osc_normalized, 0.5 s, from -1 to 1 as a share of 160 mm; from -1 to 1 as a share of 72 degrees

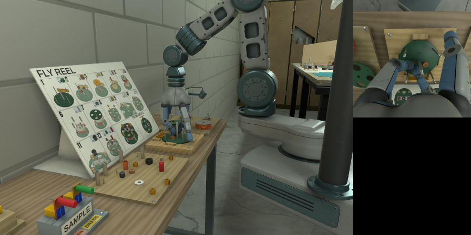R 467 140 39, 0 0 -100, 24 97 0, 0, tips 0 -6 156, 103 0 153, 0 9 156, -103 0 153. Base. Camera -233 713 317, 75 -62 -25, -64 -77 -1

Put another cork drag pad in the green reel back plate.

[0.000, 0.000, 0.000, 0.000, 0.000, 0.000, 0.80, 0.000, -0.045, 0.012, 0.070, 0.000, -0.057, 0.000, 0.056, 0.020, -0.076, 0.000, -0.063, 0.000, 0.000, 0.000]
